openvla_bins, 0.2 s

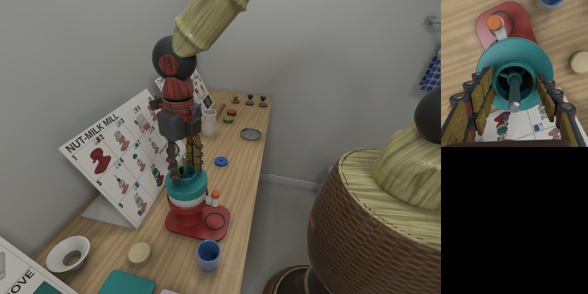R -92 62 571, -2 82 58, -57 46 -68, 56. Base. Camera 574, 3 -82 -57

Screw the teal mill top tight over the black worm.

128 128 128 127 178 163 96 128 128 128
